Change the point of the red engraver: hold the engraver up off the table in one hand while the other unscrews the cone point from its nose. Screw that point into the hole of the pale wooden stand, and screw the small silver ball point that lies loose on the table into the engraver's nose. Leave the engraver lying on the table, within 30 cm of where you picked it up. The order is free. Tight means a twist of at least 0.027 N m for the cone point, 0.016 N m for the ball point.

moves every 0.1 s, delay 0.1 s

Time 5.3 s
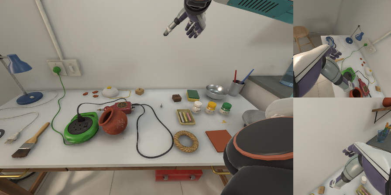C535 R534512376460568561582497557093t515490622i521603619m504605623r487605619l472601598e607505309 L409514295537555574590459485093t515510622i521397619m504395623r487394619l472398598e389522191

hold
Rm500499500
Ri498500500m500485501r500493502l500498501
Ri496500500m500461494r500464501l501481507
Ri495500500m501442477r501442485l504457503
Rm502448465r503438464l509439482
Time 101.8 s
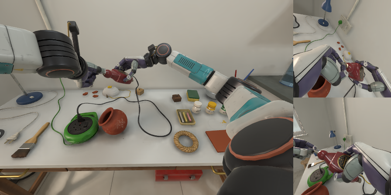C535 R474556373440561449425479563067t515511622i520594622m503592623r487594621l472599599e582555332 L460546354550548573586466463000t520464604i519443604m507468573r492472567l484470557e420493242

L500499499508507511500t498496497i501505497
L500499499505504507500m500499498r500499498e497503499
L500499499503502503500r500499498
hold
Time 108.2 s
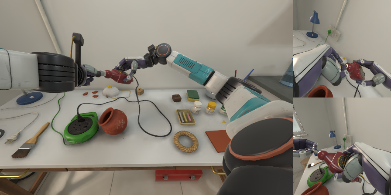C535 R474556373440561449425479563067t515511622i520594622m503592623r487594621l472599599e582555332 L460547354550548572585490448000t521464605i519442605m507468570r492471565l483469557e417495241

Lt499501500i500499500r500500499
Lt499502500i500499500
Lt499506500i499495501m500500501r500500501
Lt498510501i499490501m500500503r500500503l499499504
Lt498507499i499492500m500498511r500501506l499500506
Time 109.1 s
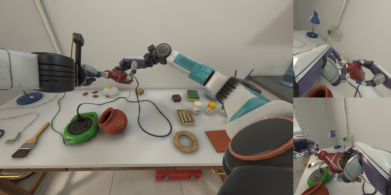C535 R474556373440562449425479563067t515511622i520594622m503592623r487594621l472599599e582555332 L460547354550548572585490448009t518473604i518432605m507466579r492471574l482468565e417495241

Lm500499503r500499502l500500504
Ll500500502
Lm499499503
Lm499499503l500500501
L498497496
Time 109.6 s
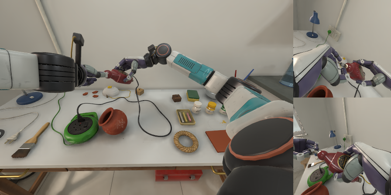C535 R474556373440562449425479563067t515511622i520594622m503592623r487594621l472599599e582555332 L460547354550548572585490448009t517472604i518432605m506464584r492469578l482468570e417495241

L494494491m500499502
L489489483500500501500
L484485476499500503500m500500501
R500498499500501499500 L480485472498501507500m500500501e487487471
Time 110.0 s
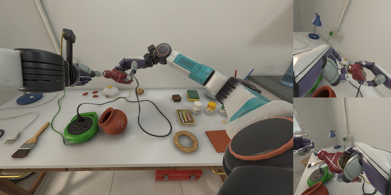C535 R474556373440561449425479563067t515511622i520594622m503592623r487594621l472599599e582555332 L455543347549549572585491448009t517472604i518432605m506464586r492469578l482468570e414491234

R500500499501503498500 L478487471495502512500e492482470
R499501498501506496500 L477490472494503515500e500475471
R499502497501509494500 L479490473494503517500
R498504497501511492500 L479491474493503517500
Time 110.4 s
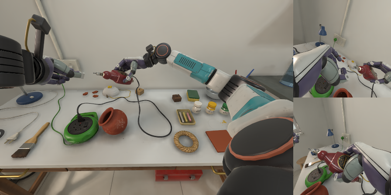C535 R473557372440565453429482568067t515511622i520594622m503592623r487594621l472599599e583553332 L446539336541562567584503446009t517472604i518432605m506464587r492469578l482468570e412484224

R497506497501513490500 L479492474493503516500
R497506497501514490500 L479492474493502516500
R497505496501514490500 L480492473493502517500e500489475
R497505496501514490500 L480492474493503517500e491499475
